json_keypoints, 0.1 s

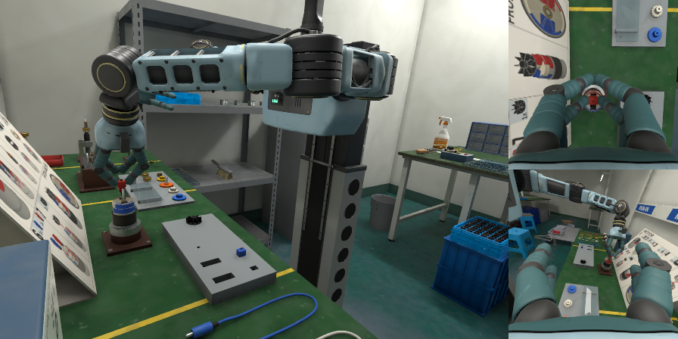R 449 -240 288, 2 100 -7, 98 -1 20, 112, tips 19 -66 131, 19 66 131, -19 66 131, -19 -66 131. L 585 40 141, -1 -43 -90, -100 2 0, 0, tips 18 8 130, 19 -5 130, -19 -13 131, -19 14 131. Base. Camera 680 663 323, -55 -79 -26, -83 55 6
{"right": {"points": [445.6, -359.3, 295.9, 384.1, -238.9, 274.4, 513.1, -240.3, 300.9], "thumb": [18.6, -65.8, 131.2], "index": [18.6, 65.7, 131.2], "middle": [-18.6, 65.7, 131.2], "ring": [-18.6, -65.7, 131.2]}, "left": {"points": [585.8, 91.8, 249.6, 574.5, 40.4, 141.3, 594.5, 40.1, 141.2], "thumb": [18.2, 7.7, 130.3], "index": [18.6, -5.4, 130.4], "middle": [-18.6, -13.5, 130.9], "ring": [-18.6, 13.9, 130.9]}, "base": [0.0, 0.0, 0.000]}

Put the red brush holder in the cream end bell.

{"right": {"points": [445.9, -359.2, 296.0, 384.3, -238.9, 274.3, 513.3, -240.1, 300.9]}, "left": {"points": [585.3, 91.9, 241.8, 573.9, 40.6, 133.5, 593.9, 40.2, 133.4], "thumb": [18.2, 5.3, 129.5], "index": [18.6, -1.2, 129.0], "middle": [-18.6, -7.4, 128.9], "ring": [-18.6, 7.8, 128.9]}, "base": [0.1, 0.0, 0.000]}
